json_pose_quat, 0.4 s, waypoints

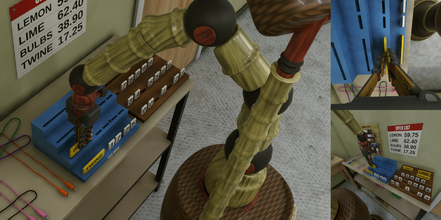R 442 244 108, 0 0 -100, -97 -22 0, 5. Camera -227 766 1302, 39 -52 -76, -66 -73 17
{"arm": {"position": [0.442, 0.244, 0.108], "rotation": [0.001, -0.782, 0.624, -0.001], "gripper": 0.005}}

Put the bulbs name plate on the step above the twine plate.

{"arm": {"position": [0.443, 0.244, 0.090], "rotation": [0.005, -0.782, 0.624, -0.001], "gripper": 0.000}}
